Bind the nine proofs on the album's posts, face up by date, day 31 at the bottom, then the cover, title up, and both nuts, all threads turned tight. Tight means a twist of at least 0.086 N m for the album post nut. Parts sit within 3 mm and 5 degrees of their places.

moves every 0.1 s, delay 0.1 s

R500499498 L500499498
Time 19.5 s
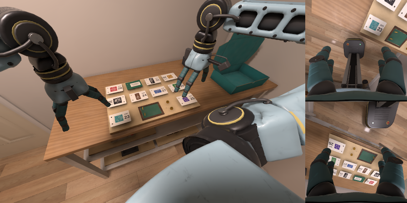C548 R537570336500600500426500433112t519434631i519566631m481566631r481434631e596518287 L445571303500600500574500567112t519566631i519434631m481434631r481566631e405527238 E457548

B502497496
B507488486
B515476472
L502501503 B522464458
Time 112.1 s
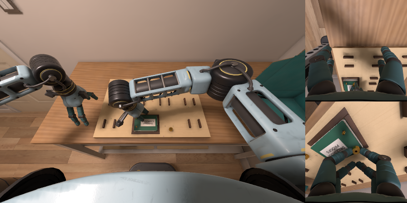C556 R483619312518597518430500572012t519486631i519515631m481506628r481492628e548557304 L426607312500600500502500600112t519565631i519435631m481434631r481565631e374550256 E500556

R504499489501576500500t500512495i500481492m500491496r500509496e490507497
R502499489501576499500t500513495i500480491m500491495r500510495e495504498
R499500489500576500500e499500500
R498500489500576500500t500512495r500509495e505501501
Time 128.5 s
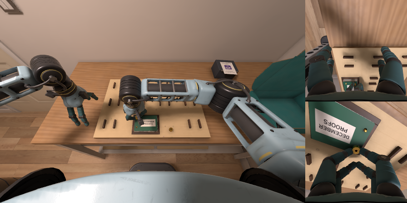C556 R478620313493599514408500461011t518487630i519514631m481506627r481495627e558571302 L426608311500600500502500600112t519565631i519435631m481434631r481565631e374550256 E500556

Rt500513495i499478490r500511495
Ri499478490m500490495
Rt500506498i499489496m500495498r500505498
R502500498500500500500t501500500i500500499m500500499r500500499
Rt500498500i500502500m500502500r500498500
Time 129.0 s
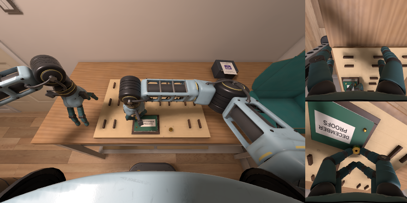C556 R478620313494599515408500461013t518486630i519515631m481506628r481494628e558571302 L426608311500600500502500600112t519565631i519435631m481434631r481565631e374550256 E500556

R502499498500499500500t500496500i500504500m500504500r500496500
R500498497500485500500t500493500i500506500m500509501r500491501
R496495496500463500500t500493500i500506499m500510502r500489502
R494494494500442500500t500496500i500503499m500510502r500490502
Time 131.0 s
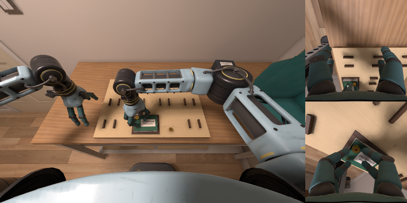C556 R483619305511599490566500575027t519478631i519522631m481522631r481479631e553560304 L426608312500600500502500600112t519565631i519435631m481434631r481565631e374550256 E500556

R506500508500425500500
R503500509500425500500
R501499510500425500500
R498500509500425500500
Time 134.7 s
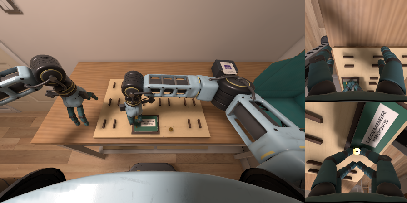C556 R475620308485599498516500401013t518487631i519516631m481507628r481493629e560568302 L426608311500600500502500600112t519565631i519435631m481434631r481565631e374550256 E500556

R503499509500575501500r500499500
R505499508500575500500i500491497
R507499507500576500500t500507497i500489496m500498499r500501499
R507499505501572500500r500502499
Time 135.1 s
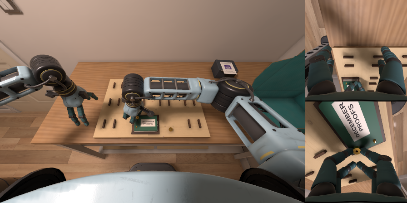C556 R476620312488599510435500424013t518487631i519516631m481508628r481493628e559571302 L426608312500600500502500600112t519565631i519435631m481434631r481565631e373550256 E500556

R506499503501551500500
R504499501501528500500t500508497i499488496m500497499r500503499
Rt501509497i499486495m500496499r500504499
R501500499500502500500i499486495
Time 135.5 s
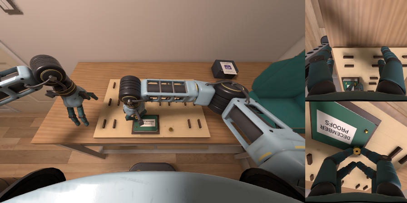C556 R478620313494599515408500461012t518487631i519516631m481507628r481494628e558572301 L426608312500600500502500600112t519565631i519435631m481434631r481565631e373550256 E500556

Ri499486495
Rt500508497i499488496m500497499r500503499
Rt500504498i500494498m500499499r500501499
R501499499500501500500t499500500i500501500m500500499r500500499
Rt500498500i500502500m500502500r500498500
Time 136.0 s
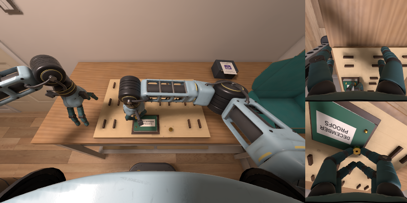C556 R478620313494599514408500461014t519487631i519517631m481507628r481493628e557572301 L426608312500600500502500600112t519565631i519435631m481434631r481565631e373550256 E500556

R501499499500500500500t500496500i500504500m500504500r500496500
R499498498500487500500t500492500i500507500m500509502r500490502
R496495496500464500500t500492500m500510502r500489502
R495495494500444500500t500495500i500502500m500509502r500490502
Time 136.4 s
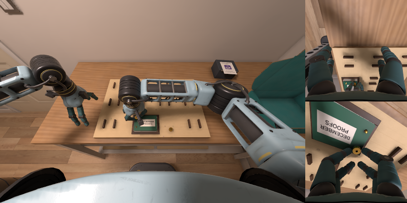C556 R477620312492599513414500449027t518480631i519523631m481514629r481486629e558572302 L426608312500600500502500600112t519565631i519435631m481434631r481565631e373550256 E500556

R494496492500433501500i500499500m500507502
R496498491500429501500r500496501
R497499490500428501500
R499499490500428500500r500498501
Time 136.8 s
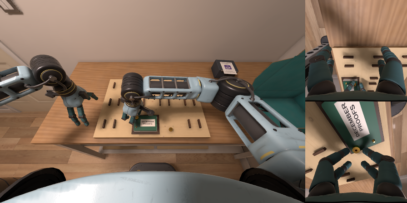C556 R475619310485599504477500403028t518478631i519522631m481521631r481480631e560569303 L426608312500600500502500600112t519565631i519435631m481434631r481565631e373550256 E500556

R501499489500428500500
R503499489500428500500
R505499490500428500500
R507500491500428500500
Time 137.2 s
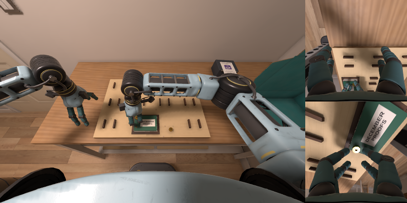C556 R476619306487599491556500417028t518478631i519522631m481521631r481479631e559566303 L426608312500600500502500600112t519565631i519435631m481434631r481565631e373550256 E500556

R509499493500428500500
R510499494500428500500
R511499496499428500500
R511500498499428500500
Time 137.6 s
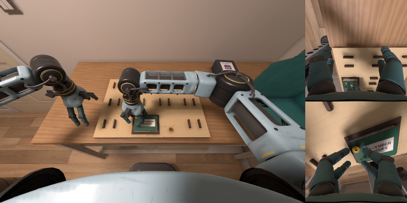C556 R479619304498599485599500487028t518478631i519522631m481521631r481479631e556564304 L426608312500600500502500600112t519565631i519435631m481434631r481565631e373550256 E500556

R511499501500428500500
R510499502500428500500
R510499504500428500500
R508501506500428500500
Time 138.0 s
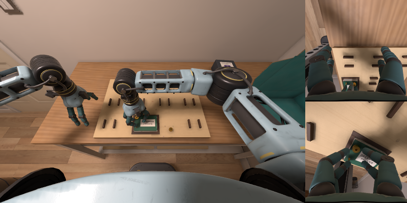C556 R482619305510599488576500565028t518478631i519522631m481521631r481479631e553561304 L426608312500600500502500600112t519565631i519435631m481434631r481565631e373550256 E500556

R506503507500428500500
R504504507500440500500
R503503504500463500500
hold
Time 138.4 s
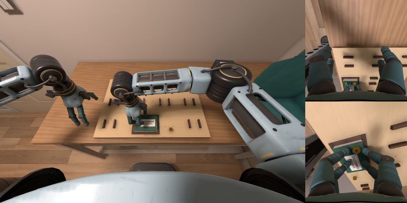C556 R484620308516599498516500599028t518478631i519522631m481521631r481479631e551558304 L426608312500600500502500600112t519565631i519435631m481434631r481565631e374550256 E500556

R501500500500496500500
hold
R501499499
Rt500506500i500494500m500495500r500505500
R501499499500499500500
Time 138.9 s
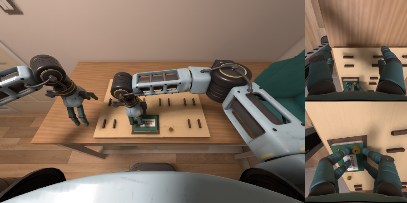C556 R484620308516599498512500599027t518478631i519522631m481521631r481479631e551558304 L426608312500600500502500600112t519565631i519435631m481434631r481565631e374550256 E500556

Rm500494500r500505500
Rt500505500i500494500m500494500r500505500
R501500499500501501500t500503499i500496499m500496499r500504499
R501500498500502501500t500508497i500487495m500488495r500512495
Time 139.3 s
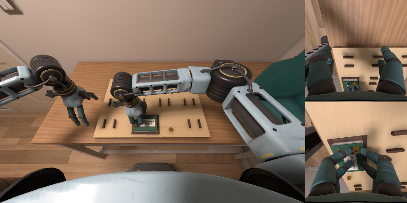C556 R484620308516599498511500599015t518485631i519516632m481514631r481485631e551558304 L426608312500600500502500600112t519565631i519435631m481434631r481565631e373550256 E500556

R501500498500506500500t500514494i500477489m500480490r500521490
R500500496500524500500t500515493i500475487m500480489r500521489
R499500493500546500500t500516493m500485492r500515492
R497500491500563500500i500477489m500487493r500513493
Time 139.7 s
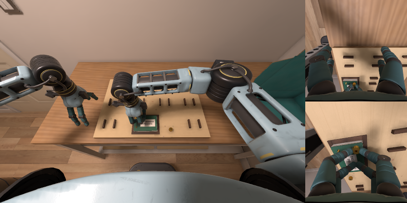C556 R484620307515599496526500597011t518486630i519514631m481505627r481494627e552559304 L426608311500600500502500600112t519565631i519435631m481434631r481565631e373550256 E500556

R495499491500570500500t500515494r500513494e505514498
R493499493500572500500t500514494m500488494
R492500495501573500500i500478490r500512494
R491500497501573500500
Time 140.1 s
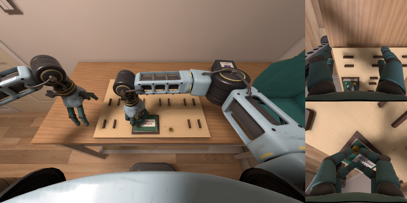C556 R481621305507599486587500549011t518486630i519514631m481505627r481494628e554564304 L426608312500600500502500600112t519565631i519435631m481434631r481565631e373550256 E500556

R491500499500573500500
R491499501500573500500t500513495i500479491m500489495r500511495
R492499503500573500500r500510495
R493499505500573500500i500480491
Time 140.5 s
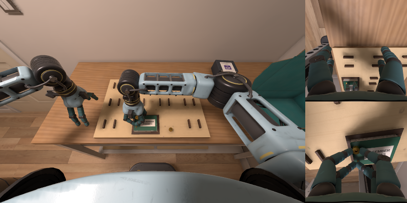C556 R478621305495599485594500467011t518486630i519514631m481506628r481494628e557566303 L426608312500600500502500600112t519565631i519435631m481434631r481565631e373551256 E500556

R494500506500574500500t501512495m500490495
R496500508500574500500i500481492m500491496r500509496
R498500509500574500500t500511496i500482492m500492496r500508496
R500499509501573500500t500511496
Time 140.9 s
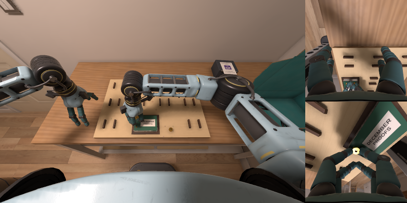C556 R475621307486599494537500407012t519486630i519514631m481506628r481494628e560568303 L426608312500600500502500600112t519565631i519435631m481434631r481565631e374551256 E500556

R502499509501573500500i500483492e500510497
R505499509500573500500m500493496r500507496e498511497
R506500508500569501500t500510496i500484493r500507497
R505499505500550501500m500493497
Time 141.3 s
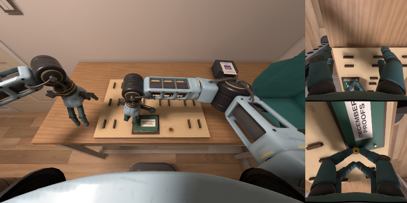C556 R476621311486599507455500411012t518486631i519514631m481506628r481494628e560571302 L426608312500600500502500600112t519565631i519435631m481434631r481565631e374551256 E500556

Rr500506497
R502499499
hold
hold
